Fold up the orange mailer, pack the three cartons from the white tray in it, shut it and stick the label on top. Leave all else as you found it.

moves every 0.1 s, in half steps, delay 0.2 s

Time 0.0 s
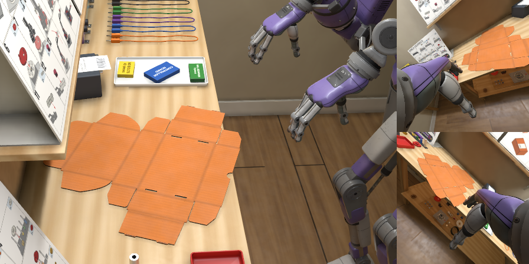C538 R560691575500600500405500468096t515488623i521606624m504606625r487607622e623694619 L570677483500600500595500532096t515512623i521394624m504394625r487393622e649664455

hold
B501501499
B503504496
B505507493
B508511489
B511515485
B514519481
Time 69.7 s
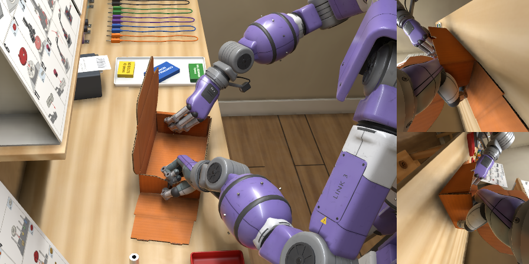C538 R497716535430571509487500401009t515536624i521560625m504560625r488560622e593662591 L489727483421562500493491401000t518460606i519446608m507455563r490457556e555678394

R504486526496500461500t500489500i500509500m500509500r500510500
R497506521494498460500t500490500
R495514512494498463500
R495514504496500477500
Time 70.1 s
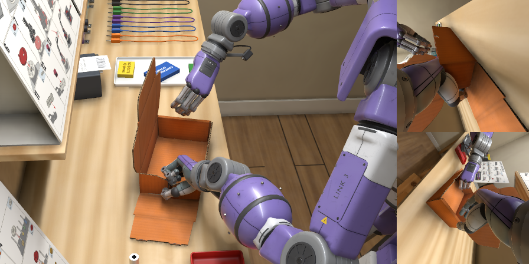C538 R501707538451587507487501401023t515529624i521567625m504567625r488567622e589654595 L489727483421561500493491401000t518460606i519446608m507455563r490457556e555678395

R500516503501500492500
R504524507505500496500
R505530512509500495500t500499500
R505532515t500499501i500500501
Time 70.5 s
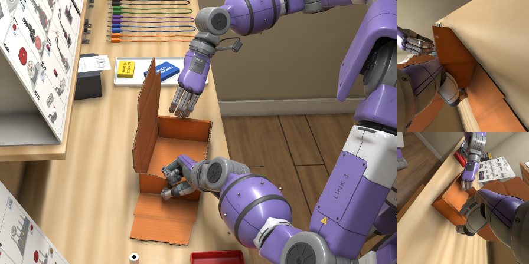C538 R501710540467594504488500401032t515524624i521570625m504571625r488572621e583655592 L489727483421561500493491401000t518460606i519446608m507455563r490457556e555678394

R505530512
R501516504502502499500i502499502
R499502498497502500500t501497500i502502502m500504500r500503500
R496488498498500494500i502503501
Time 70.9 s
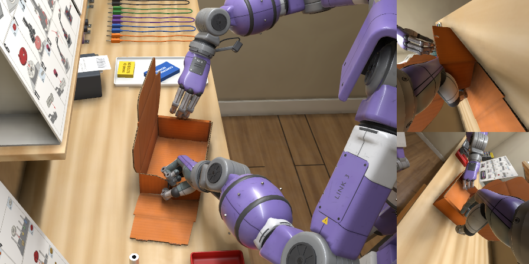C538 R501710540467594505488502401034t514523624i519572624m504571625r488572621e583655592 L489727483421561500493491401000t518460606i519446608m507455563r490457556e555678395

R496478498500500484500t500498500i502503501m500502501r500501500
R491478489499500477500t500496500i501505500m500504500r500504500
R490492477498500470500t500498500i500502499m500501500r500502500
R488502468498500467500t500494500i499506499m500506500r500506500
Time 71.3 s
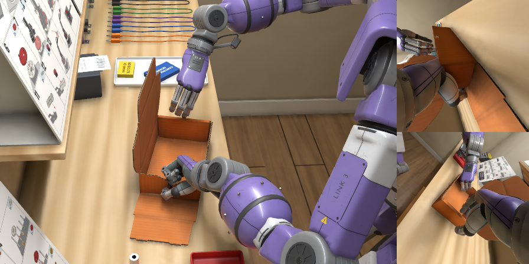C538 R501708540472596503488500401039t515520625i522574626m504574625r488574621e581654592 L489727483421561500493491401000t518460606i519446608m507455563r490457556e555678394

R490510464498500467500t500499500i499501500m500501500r500501500
R494522468505500469500t500494500i499505500m500506500r500506500
R497536479512500474500t500498500i500501500m500502500r500502500
R501548492t500493500i500507500m500507500r500507500
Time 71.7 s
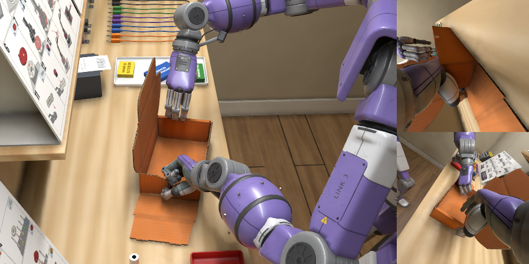C538 R500707534495600501488500401048t515516625i521579626m504578625r488579621e569654585 L489727483421561500493491401000t518460606i519446608m507455563r490457556e555678395

R501554502503502495500t500493500i500507500m500506500r500506500
R502554506
R500546503
R500528500m500501500r500501500
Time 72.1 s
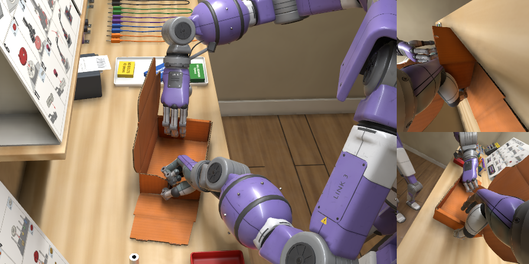C538 R500716532507600506488507401060t515510625i521585626m504584625r488585621e564657579 L489727483421561500493491401000t518460606i519446608m507455563r490457556e555678395

R499510498
hold
hold
hold
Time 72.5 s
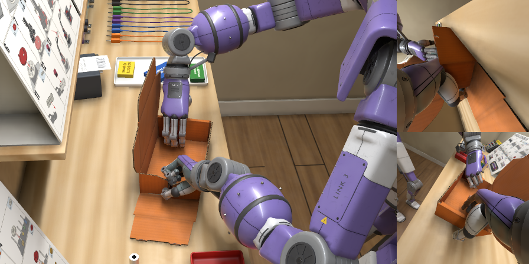C538 R500723532507600506488507401065t515507625i521587626m504587625r488587621e564659577 L489727483421561500493491401000t518460606i519446608m507455563r490457556e555678395

R502512499 L499502498t501490493i501509495
R504524499501502502500 L499500498t501500500i500501500
R504536507507502502500 Lt500501500i500499500
R500538518511500501500e496500495
R501538523511500498500 Lt499501500
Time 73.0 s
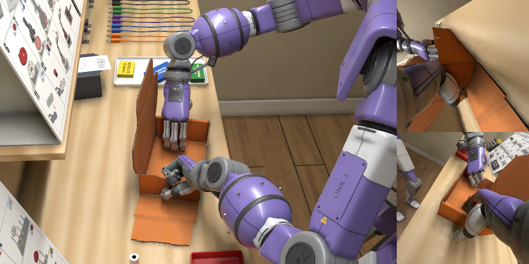C538 R500725532506600507487507401065t515507625i521587626m504586625r488587621e564660577 L489727483421562499493490401000t518460606i519446608m507455563r490457556e555678394

Lt500501500i501499500
Ri499497501 Lt500508500i500492500m500501503r500501502
R503538516i499496501 Lt500511500i499491500m500501506r500502506
Ri499495501m498497503 Lt500510501r500503507
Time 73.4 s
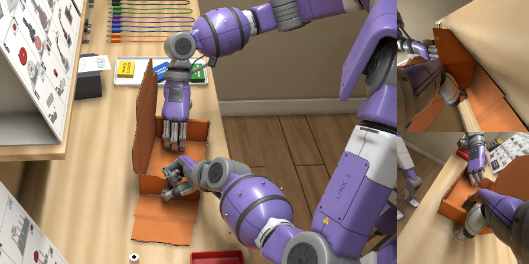C538 R500726532505600507488507401068t515507625i522590625m505589624r488587621e564660577 L489727483421561499493490401000t518462606i519444608m507455563r490457556e555678395

Lt500503501i499498500m499500506r500502506
Ri498494500m497497503 Lt500499500m499500505r500501504
Ri498494500m497497503 L496496501500500500500t500501500i499497500m500500505
Ri498494500m497497503 L498472501498500486500m500500502r500500502
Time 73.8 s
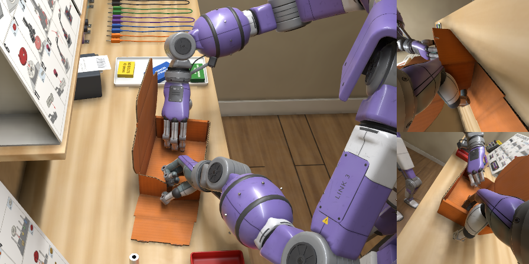C538 R500726532505600506488506401068t515506625i522589625m505589624r488587621e564660577 L490727483421562499493490401011t518472607i518436608m506456570r490460564e555678395

Ri499494501 L501442502496500471500m500500501
Ri499493501m497497504 L504422502495500464500t499504500i499496500
L506414498496500461500t500498500i500502500m500500501
L505420475500502463500t500496499i501504499m500501500r500500499
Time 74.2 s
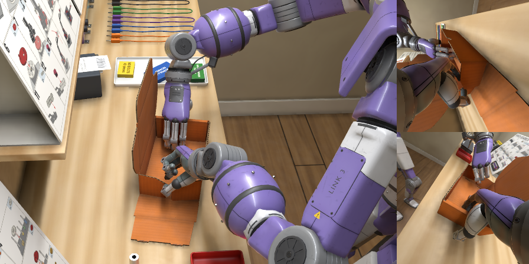C538 R500726532504600506488506401067t515506625i521589625m505588624r488587621e564660577 L491719483430571498492489401014t518473607i517433608m506456574r490460566e549674393

Ri499493500 L499432448507504465500t500498500i500502500m500500501r499500500
L494454429512504465500t500497499i500504499m500500499r500500499
L489472420512502465500t501493497i501507497m500500497r500500497
Rm497498504 L483494417512502465500t500501500i500501500m500499500r501500500
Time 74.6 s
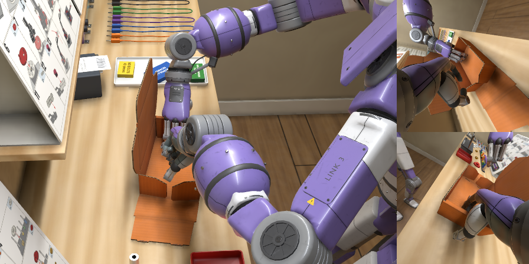C538 R500726532504600506488506401066t515506625i521588626m504587625r488587621e564660577 L493704475450587501488494401011t517471606i517434608m506457574r490460566e540660386

L480512416512504465500t500502501i500498501m500500501
L477532422512504465500r500500502
Rm496498504 L479548433512502465500m500500501
L482568452512502465500
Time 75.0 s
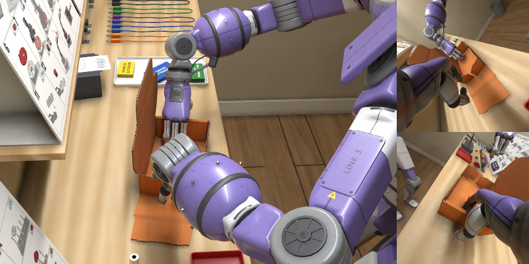C538 R500726532504600506488506401065t515506625i520584626m504587625r488587621e564660577 L492704457473596510485506401009t517470606i518436608m506457574r490460565e544647375

Ri500498500 L486578475511504467500
Ri501499500 L493576495507502475500
Ri501500500 L495566507504500486500
Ri501501500 L497552508501500492500
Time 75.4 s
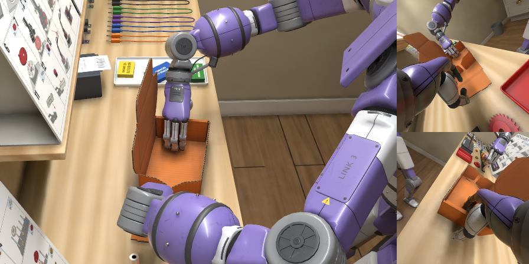C538 R500726532504600506488506401064t515506625i520583626m504587625r488587621e564660577 L490718449497598519486518403010t517471606i518435608m506457574r490460566e543653378

L495538507500502494500
Ri500502500 L495522504
Ri500503500
hold
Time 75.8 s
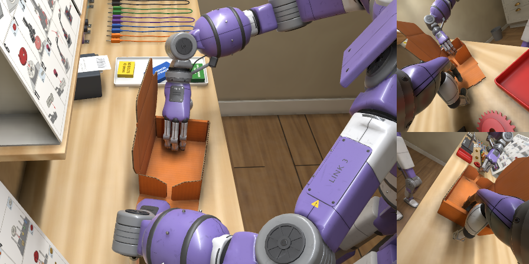C538 R500726532504600506488507401064t515506625i521584626m504588625r488587621e564660577 L490728450503598521486521403010t517471606i518435608m506456574r490460566e541660385

Ri500503500 L497502503
hold
Ri500503500
hold
Rm496497505
L494502502
L493502504
Ri500499500
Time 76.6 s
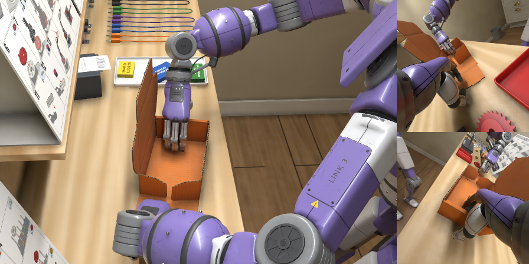C538 R500725532504600506488506401067t515506625i521588626m504588625r488587621e564660577 L490728450502598520486520403010t517471606i518435608m506456574r490460566e541660385

Rm495497504
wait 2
L500514503499496498500
L502524506499494498500
Rm496497503 L501518507
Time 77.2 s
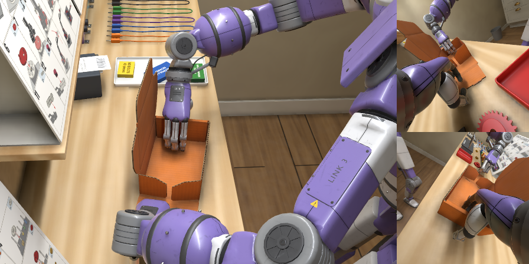C538 R500725532504600506488506401066t515506625i521587626m504588626r488587621e564660577 L490728450502598520486520403010t517471606i518435608m506456574r490460566e541660385

L498506510
L498502513
L499502517
L498502515
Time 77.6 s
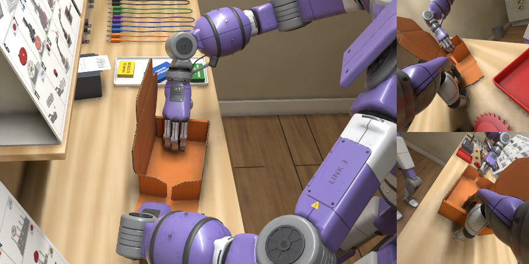C538 R500725532504600506489506401066t515506625i521587626m504588625r488587621e564660577 L491731451502598520489520403010t517471606i518435608m506456574r490460566e542661386

L496500514504500499500
L498494510514500498500e503502500
L500488506527500498500t500499499
Rm498501504 L498482504534498500500
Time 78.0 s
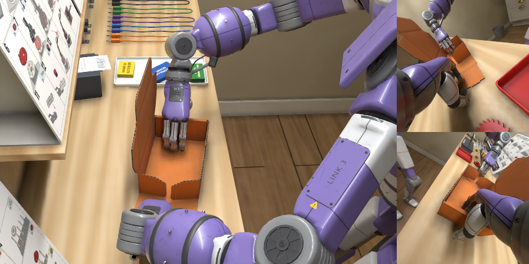C538 R500726532504600506488507401065t515506625i521587626m502585625r488587621e564660577 L491730453502598520489521403011t518472607i518435608m506456574r490460566e542662386

L500478506534498502500
Rm499502504 L499474508529496506500t500498498
Ri500502500m499503504 L499472514521494509500
R506540516513502494500 L501472523501494513500
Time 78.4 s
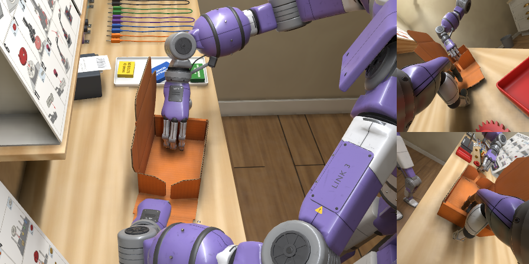C538 R500726532504600507488507401064t515506625i521586626m502584625r488587621e564660577 L491726453502591540490540409012t517472607i518435608m506456574r490460566e545664386

Rm499504504 L502472530481496514500
Rm500505504 L502478530476496513500t500497500i500503499m500500499r500500499
Ri500502500 L502486527482496510500t501496499i501504498m500500497r500500498
Rm500505504 L500490524484498509500t501496499i501504498r500500497
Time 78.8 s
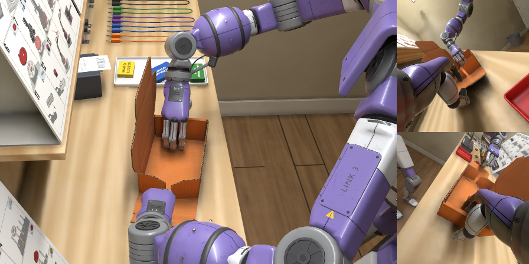C538 R500725533503600507488507401064t515506625i521586625m503585625r488587621e564660577 L491720456492591541490541409010t517471605i518435608m506456574r490460566e548661381

L501492526481498509500t501495499i500504499m500500497r500500497
Ri499501500m500505504 L499494535475498508500t501496499i500504499m500500497r500500497e471478504
Rm500505504 L501496547471500506500t500496499i500504499m500500497r500500497
L498504544470500505500t499503502i499496502m500501503r500500504
